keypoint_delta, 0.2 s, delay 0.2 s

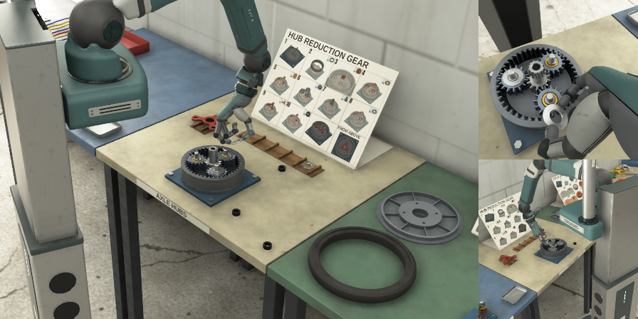R 27 995 1648, 29 81 -50, -91 40 11, 20, tips 17 22 107, 17 69 108, 6 44 67. Base. Camera 1084, 2 54 84, 100 -3 0

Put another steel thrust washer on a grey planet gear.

R490487483487521524491504506t500501500i501496499m500500500
